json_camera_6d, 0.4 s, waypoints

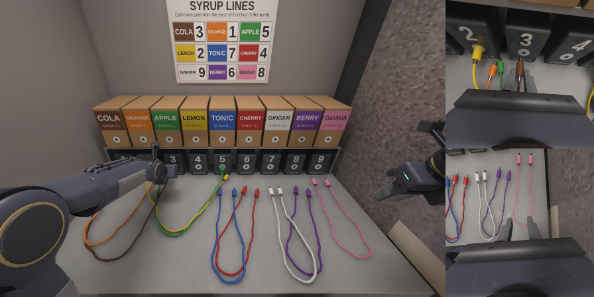R 387 109 391, 0 56 83, 100 0 0, 30. L -224 105 702, -1 22 98, 100 -1 1, 17. Base. Head 0 31. Camera 514, 0 -86 -52
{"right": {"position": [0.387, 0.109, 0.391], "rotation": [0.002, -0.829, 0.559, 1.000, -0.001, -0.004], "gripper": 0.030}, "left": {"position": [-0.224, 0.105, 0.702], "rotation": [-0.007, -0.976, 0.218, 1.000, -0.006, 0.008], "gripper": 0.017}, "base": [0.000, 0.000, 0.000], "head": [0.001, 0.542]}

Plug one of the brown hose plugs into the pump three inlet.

{"right": {"position": [0.386, 0.109, 0.391], "rotation": [0.002, -0.829, 0.559, 1.000, -0.001, -0.004], "gripper": 0.030}, "left": {"position": [-0.218, 0.102, 0.714], "rotation": [-0.003, -0.976, 0.217, 1.000, -0.002, 0.002], "gripper": 0.000}, "base": [0.000, 0.000, 0.000], "head": [0.000, 0.544]}
